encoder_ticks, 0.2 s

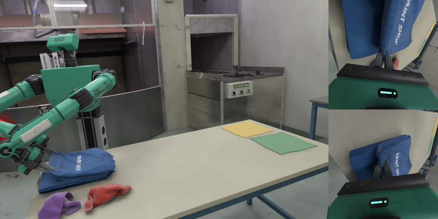R joints 67 37 -93 109 -79 50 35, 431 2 902, -29 62 -73, -29 66 69, 8. L joints 83 -1 -116 52 97 -109 -100, 614 84 901, -37 58 -72, -30 66 69, 7. Torso joints 700. Base. Camera 1521 706 1383, -97 -7 -23, -5 100 -7
2806,2465,985,3288,1154,2615,2446,8,2997,2032,726,2644,3155,811,906,7,700,0,0,2048

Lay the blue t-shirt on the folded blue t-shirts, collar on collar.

2796,2469,988,3281,1164,2613,2425,5,2989,2019,722,2623,3151,806,899,5,700,0,0,2048
